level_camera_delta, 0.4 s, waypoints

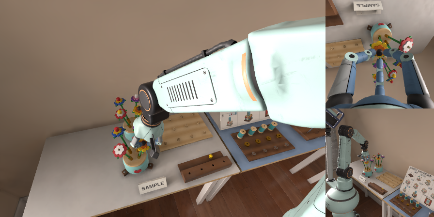R -67 474 300, -23 96 13, -93 -26 27, 21, tips 0 -19 147, 16 9 146, -16 9 147. Base. Head -16 46. Camera 1533, 0 72 70, 100 0 0

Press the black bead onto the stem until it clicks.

R496514502501499500501t500500500i500500500m500500500 B499500500 E500500
